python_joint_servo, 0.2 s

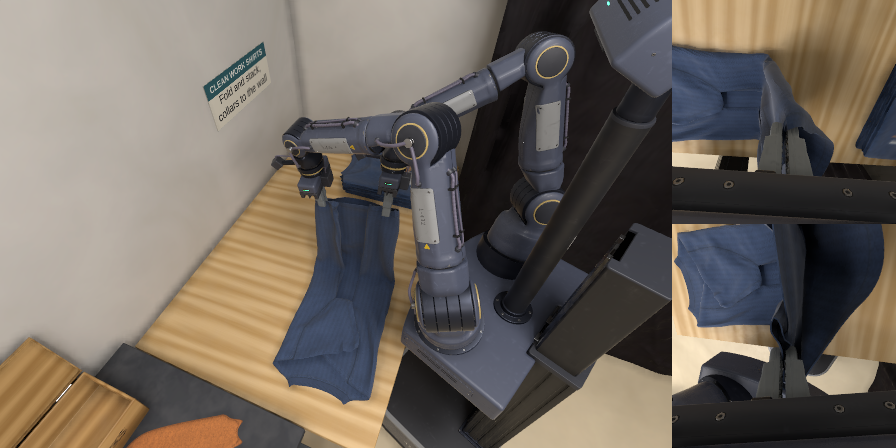R joints -40 27 0 103 -1 58 14, 338 58 296, -10 24 -97, 47 -85 -26, 3. L joints -48 40 -59 87 24 72 16, 490 149 297, -3 -16 -99, 48 -87 13, 4. Torso joints 580. Base. Camera -66 596 980, 51 -45 -74, -70 -71 -5
right.servo_j([-0.704, 0.473, 0.004, 1.799, -0.018, 1.016, 0.237])
right.gripper.move(0.003)
left.servo_j([-0.833, 0.699, -1.033, 1.514, 0.417, 1.263, 0.288])
left.gripper.move(0.004)
torso.move(0.580)
base.move(0.000, 0.000, 0.000)

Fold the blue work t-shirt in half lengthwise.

right.servo_j([-0.763, 0.496, 0.040, 1.727, 0.019, 1.070, 0.306])
right.gripper.move(0.000)
left.servo_j([-0.811, 0.593, -1.063, 1.537, 0.368, 1.320, 0.228])
left.gripper.move(0.000)
